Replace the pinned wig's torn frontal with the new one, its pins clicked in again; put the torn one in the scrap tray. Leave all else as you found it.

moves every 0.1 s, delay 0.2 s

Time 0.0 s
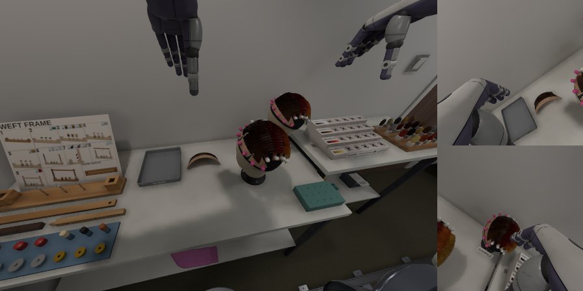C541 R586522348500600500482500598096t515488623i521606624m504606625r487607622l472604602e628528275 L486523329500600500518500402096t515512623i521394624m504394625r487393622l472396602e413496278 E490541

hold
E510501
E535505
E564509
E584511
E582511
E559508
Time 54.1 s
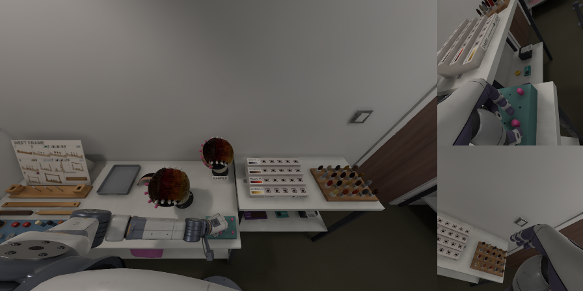C544 R626521304500600500523500597096t515488623i521606624m504606625r487607622l472604602e635527220 L502699305507600502414507450012t515472624i515434626m507456572r490460565l478460559e403618286 E513544

L479477492501500492500
L465480487502500487500m500501501
L458486484502500485500
L458489485502500485500
L459492486502500485500
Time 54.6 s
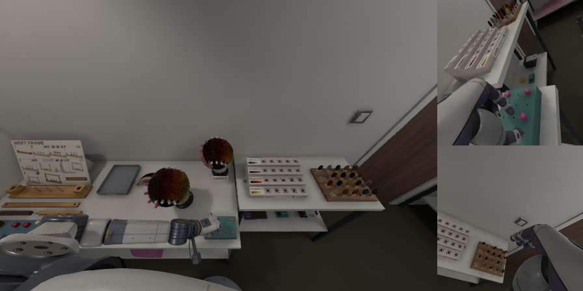C544 R626521304500600500523500597096t515488623i521606624m504606625r487607622l472604602e635527220 L491690301521598504416520450012t515472624i515434626m507457574r490460566l479461559e387610276 E513544

L460493488502500486500
L459494489502500486500
L456494490502500486500
L448493490503500484500
L442490492503500482500
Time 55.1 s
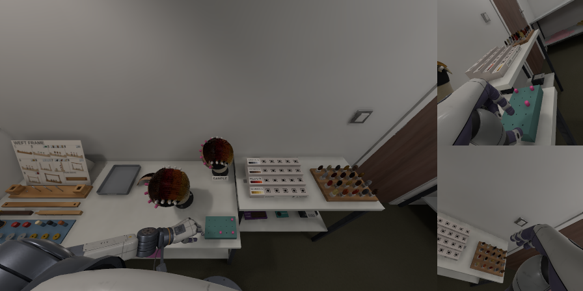C544 R626521304500600500523500597096t515488623i521606624m504606625r487607622l472604602e635527220 L472685296543590506423541451012t515472624i515434626m507457574r490460566l479461559e376604248 E513544

L438488495504499480500
L438485499504499479500
L440483503503499479500
L441481508503500480500
L443480512503500481500
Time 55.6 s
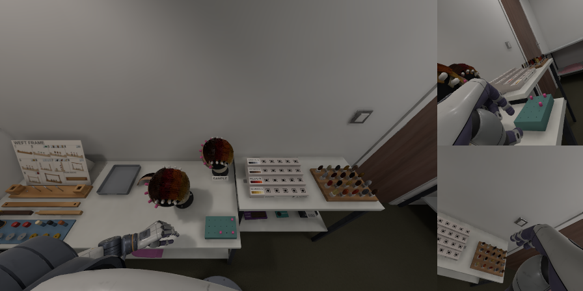C544 R626521304500600500523500597096t515488623i521606624m504606625r487607622l472604602e635527220 L445678294569571511440566454012t515472624i515434626m507457574r490460566l479461559e374599234 E513544

L446477517503500482500
L450474523502499483500
L454472528502499485500
L459470533502500489500
L465468537501500494500
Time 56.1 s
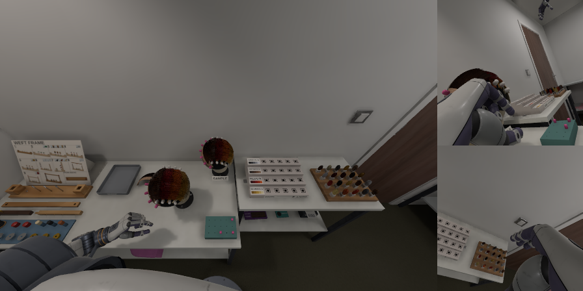C544 R626521304500600500523500597096t515488623i521606624m504606625r487607622l472604602e635527220 L421665303586548514462582457012t515472624i515434626m507457574r490460566l479461559e374600241 E513544

L472467541500500497500
L479467543
L486469545
L493471545
L501477542
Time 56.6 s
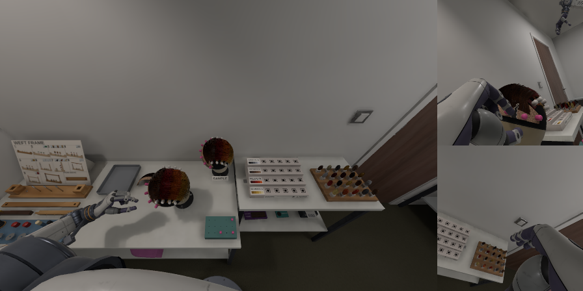C544 R626521304500600500523500597096t515488623i521606624m504606625r487607622l472604602e635527220 L408650323589543514466584458012t515472624i515434626m507457574r490460566l479461559e371596253 E513544

L509484536
L516495524
L520503514
L519508506
L514507503
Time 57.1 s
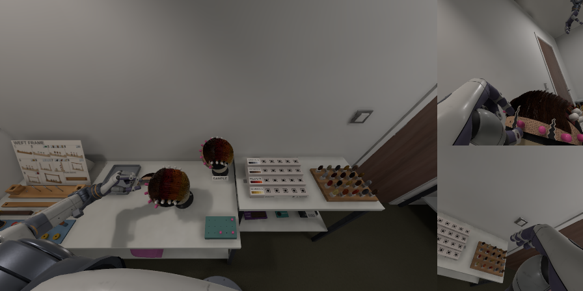C544 R626521304500600500523500597096t515488623i521606624m504606625r487607622l472604602e635527220 L413644338589543514466584457012t515472624i515434626m507457574r490460566l479461559e373598260 E513544

L507504501
L503502500
hold
hold
Lt500499500i500502500
Lt499495500i500506500
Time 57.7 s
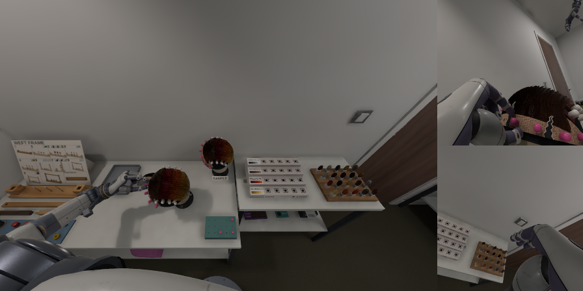C544 R626521304500600500523500597096t515488623i521606624m504606625r487607622l472604602e635527220 L416646339589543515467584457012t515472624i515434626m507457574r490460566l479461559e374600261 E513544

L500499500
Lt500495500i501508500
Lt500495500i501508499
Lt501500500i501508499
L501501500i501509499
Lt500501499i501506499
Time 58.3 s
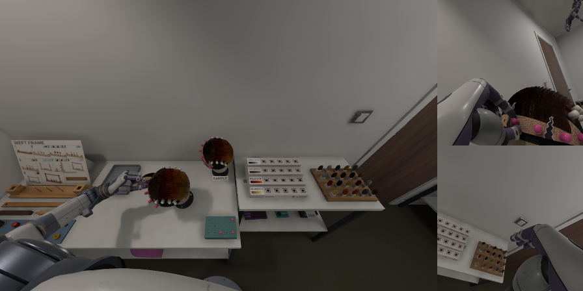C544 R626521304500600500523500597096t515488623i521606624m504606625r487607622l472604602e635527220 L416645339589543515467584458003t515467625i516441626m507457574r490460566l479461559e374599261 E513544

Lt501486496i502511496m500500499r500499499l500500499
Lt502474491i504521490m500500497r500500497l500500497
Lt504466486i506529484l501500497
L499500500t504468486m500500497r500500497
L498499500i506530484m500500497r500500497l501499498
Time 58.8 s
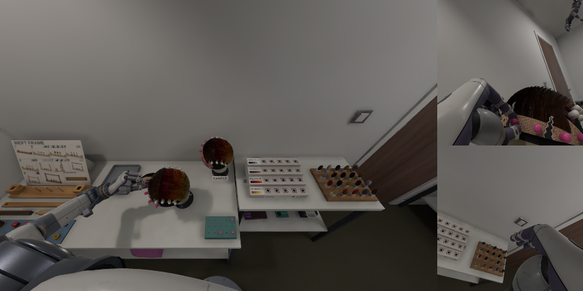C544 R626521304500600500523500597096t515488623i521606624m504606625r487607622l472604602e635527220 L416645339589543515467584457000t515466624i516445626m507457572r490460564l479461557e374600261 E513544

L497498500m500500497l500500498
L495497500m500500497r500500497l500500498
L493496499m500500497r500500497l500500498
L491495499
L489494499m500500497r500499498l500499498
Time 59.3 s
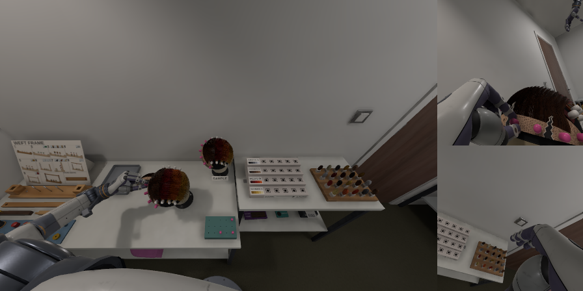C544 R626521304500600500523500597096t515488623i521606624m504606625r487607622l472604602e635527220 L416645338589543514466584457000t514465624i516445626m507457568r491460560l479461554e374599260 E513544

L488494499
L489495499
L491495499t505468486m500499498r499499499l500499499
hold
L497498500
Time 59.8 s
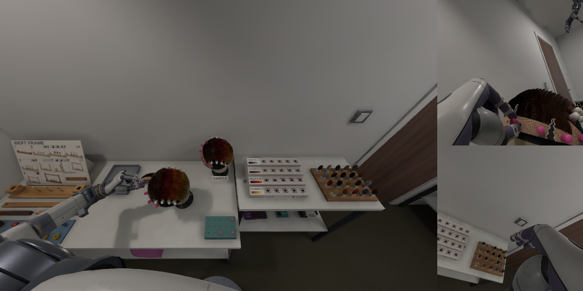C544 R626521304500600500523500597096t515488623i521606624m504606625r487607622l472604602e635527220 L413643338589543514466584458000t514465624i516445626m507456565r491459558l479460552e373598260 E513544

Lt504476491i504523489m500499499r500499499l500499499
Lt504484495i503515494m500499499
Lt503485495r500499499
L499500500t503487496i501513495r500499499
L497499500t503489497i501511496
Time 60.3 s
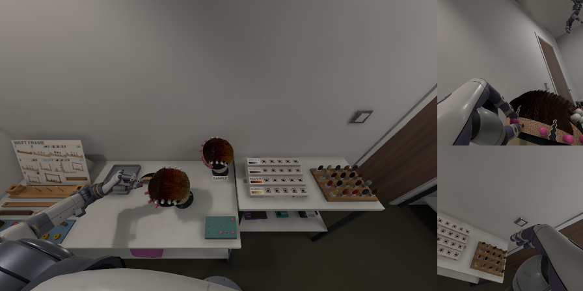C544 R626521304500600500523500597096t515488623i521606624m504606625r487607622l472604602e635527220 L412643338589543515466584457001t515465624i518444626m507455563r490458556l478458551e373597260 E513544

L494497499t503490497i501510496
L492495499t502491498i500509497
L489495495500500501500m500501501l500500501
L485497488500500502500t502492498i501508497r500500501
L484503477499500505500m500501502l501501501
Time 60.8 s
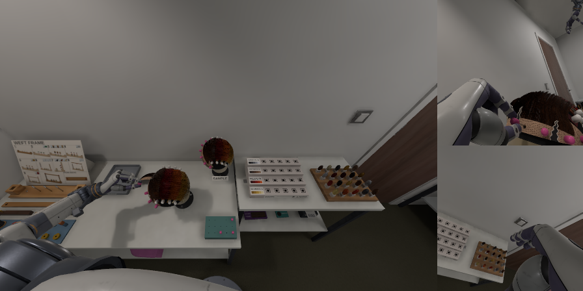C544 R626521304500600500523500597096t515488623i521606624m504606625r487607622l472604602e635527220 L409642338589543515466584457002t515466625i516444626m507455562r490457556l478458551e372595260 E513544

L489511466499500507500i501508497r500500501l501501501e489483479
L496520456499500510500r500500501e489482474
L504526451499501511500t500492498
L510529450498501511500
L517531452498500511500t500490497i502511497
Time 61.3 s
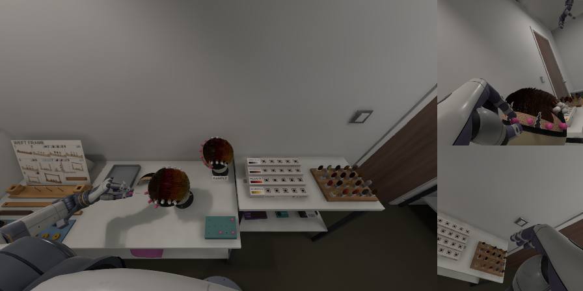C544 R626521304500600500523500597096t515488623i521606624m504606625r487607622l472604602e635527220 L404647323584553514457579456001t517466625i516443626m507456564r490457557l478459552e367587250 E513544

L522531455498500512500m500499499r499500499l500500499
L527531457498500513500t500489496i502512496
L532530461498500513500
L538529465498500513500t500488496i502513495m500500499r500499499
L544528470498500514500t500486496i502513495l500499500
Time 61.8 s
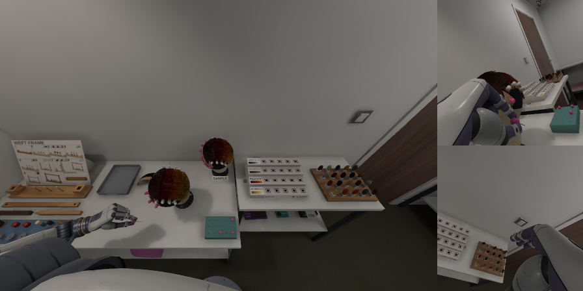C544 R626521304500600500523500597096t515488623i521606624m504606625r487607622l472604602e635527220 L414662300571569512442568454002t516466625i516444626m507455564r490458557l478459551e365582239 E513544

L549526476498500514500i503514495
L553523482498500514500
L556520488498500514500i502514495
L558517495498500513500
L559515501498500513500
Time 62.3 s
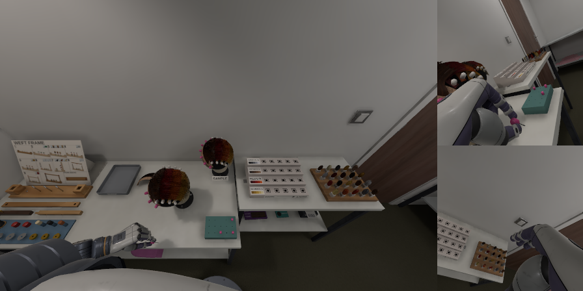C544 R626521304500600500523500597096t515488623i521606624m504606625r487607622l472604602e635527220 L436676288554584510429551452001t515465625i518444626m507455563r490457556l478458551e367584234 E513544

L558512507498500512500t503486495
L557510511498500512500
L554507514499500511500
L551505517499500510500
L549504518499500509500e521527549
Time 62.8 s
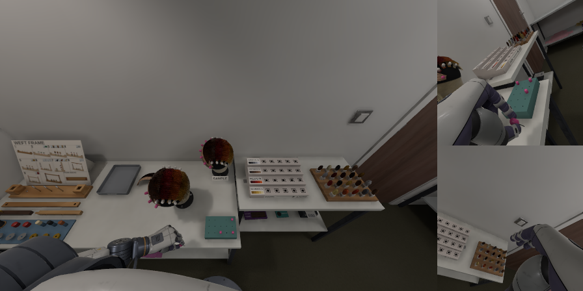C544 R626521304500600500523500597096t515488623i521606624m504606625r487607622l472604602e635527220 L464683290536593507420534451001t515465624i516444626m507455563r490457556l478458551e371597248 E513544

L551504521498500510500e529530548
L554503523498500510500
L554502527499500510500
L552503528499500509500
L546504528498500509500
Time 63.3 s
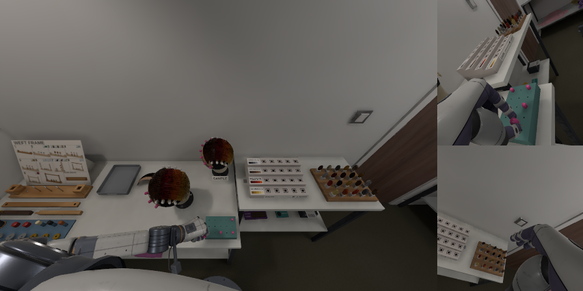C544 R626521304500600500523500597096t515488623i521606624m504606625r487607622l472604602e635527220 L488685299520598505416520450001t515465624i516444626m507455563r490457556l478458551e386612270 E513544

L540505526498500508500
L531508521499500507500
L523512516500500505500
L512515509500500503500
L505515504t501487496i503515494
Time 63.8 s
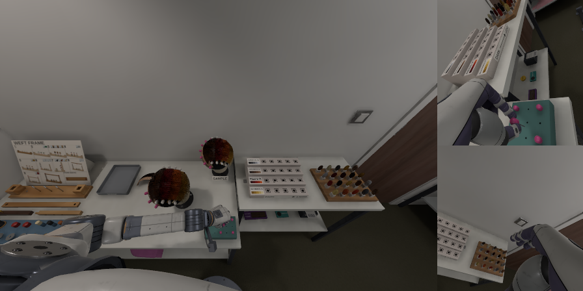C544 R626521304500600500523500597096t515488623i521606624m504606625r487607622l472604602e635527220 L507688311506600503414507450001t515465624i516444626m507455563r490457556l478458551e406621284 E513544

L500511500
hold
hold
hold
hold
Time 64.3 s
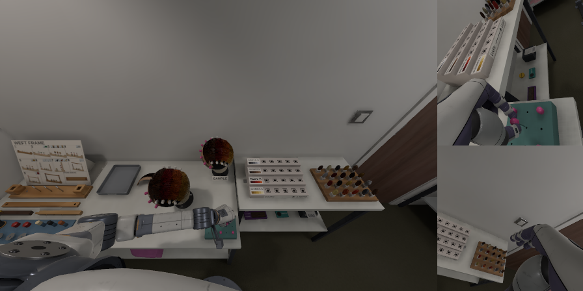C544 R626521304500600500523500597096t515488623i521606624m504606625r487607622l472604602e635527220 L510693313505600503413505450001t515466624i517444626m507455563r490457556l478458551e408622284 E513544

L501501501500500502500
L501503501500500503500
L501503501501500503500
L500504500
L500503500
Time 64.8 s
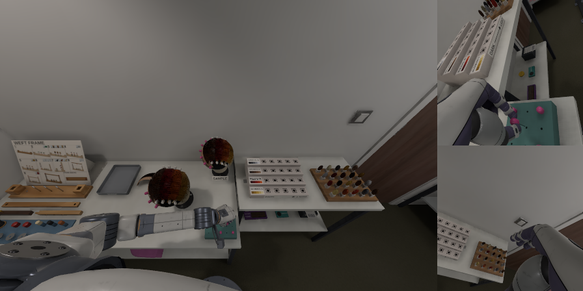C544 R626521304500600500523500597096t515488623i521606624m504606625r487607622l472604602e635527220 L510694313502600503413503450001t515466624i517444626m507455563r490457556l478458551e410623284 E513544

L500503500
L500502500
L500502500
L500502500
L500502500
